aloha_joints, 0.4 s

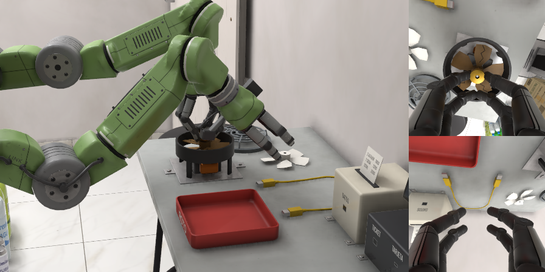R joints -4 14 32 88 36 -110 -55, 685 -152 122, 69 6 -73, -8 100 0, 36, tips 18 -26 147, 18 26 146, -18 26 146, -18 -26 147. L joints -16 24 61 30 116 153 142, 593 46 82, 0 0 -100, -98 -18 0, 19, tips 18 18 146, 18 -17 146, -18 -6 142, -18 6 142. Torso joints 647. Base. Camera 211 -1291 609, 26 90 -36, 96 -28 0
[-0.286, 0.422, 1.056, 0.525, 2.021, 2.671, 2.484, 0.15, 0.018, 0.018, 0.146, 0.018, -0.017, 0.146, -0.018, -0.006, 0.142, -0.018, 0.006, 0.142, -0.075, 0.242, 0.563, 1.533, 0.626, -1.920, -0.954, 0.29, 0.018, -0.026, 0.147, 0.018, 0.026, 0.146, -0.018, 0.026, 0.146, -0.018, -0.026, 0.147, 0.647, 0.000, 0.000, 0.000]

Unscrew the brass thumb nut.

[-0.283, 0.460, 1.073, 0.433, 2.089, 2.586, 2.117, 0.21, 0.018, 0.022, 0.145, 0.018, -0.022, 0.145, -0.018, -0.010, 0.141, -0.018, 0.010, 0.141, -0.075, 0.242, 0.563, 1.533, 0.626, -1.919, -0.955, 0.29, 0.018, -0.026, 0.147, 0.018, 0.027, 0.147, -0.018, 0.027, 0.147, -0.018, -0.026, 0.147, 0.647, 0.000, 0.000, 0.000]
